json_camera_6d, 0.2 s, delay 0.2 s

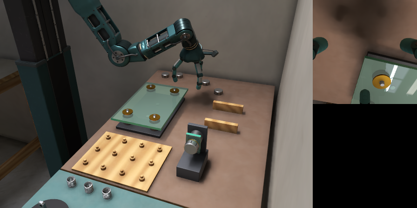R 147 -104 1200, 2 85 52, -61 42 -67, 114, tips 0 -67 153, 56 32 153, -56 32 153. Base. Camera 619, -3 -86 -51
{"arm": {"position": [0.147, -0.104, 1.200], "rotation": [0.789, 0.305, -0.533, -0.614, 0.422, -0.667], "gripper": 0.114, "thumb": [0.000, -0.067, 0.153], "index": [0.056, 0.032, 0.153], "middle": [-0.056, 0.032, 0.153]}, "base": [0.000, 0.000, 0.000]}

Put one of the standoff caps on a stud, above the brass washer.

{"arm": {"position": [0.228, -0.105, 1.234], "rotation": [0.774, 0.303, -0.555, -0.632, 0.411, -0.657], "gripper": 0.085, "thumb": [0.000, -0.056, 0.153], "index": [0.040, 0.023, 0.153], "middle": [-0.040, 0.023, 0.153]}, "base": [0.000, 0.000, 0.000]}
